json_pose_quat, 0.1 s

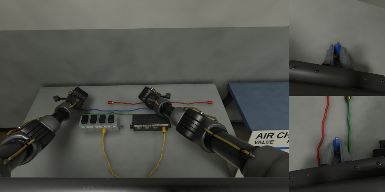R 577 -139 18, 12 -60 -79, -98 -20 0, 16. L 558 500 18, -2 71 -71, 100 3 0, 16. Base. Head 0 55. Camera 122 0 788, 57 0 -82, 0 -100 0
{"right": {"position": [0.577, -0.139, 0.018], "rotation": [0.204, 0.732, -0.600, 0.251], "gripper": 0.016}, "left": {"position": [0.558, 0.500, 0.018], "rotation": [0.275, -0.645, -0.661, -0.266], "gripper": 0.016}, "base": [0.000, 0.000, 0.000], "head": [0.000, 0.959]}

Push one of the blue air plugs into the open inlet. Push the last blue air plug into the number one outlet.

{"right": {"position": [0.577, -0.139, 0.020], "gripper": 0.000}, "left": {"position": [0.558, 0.500, 0.020], "rotation": [0.274, -0.648, -0.658, -0.267], "gripper": 0.000}, "head": [-0.002, 0.958]}
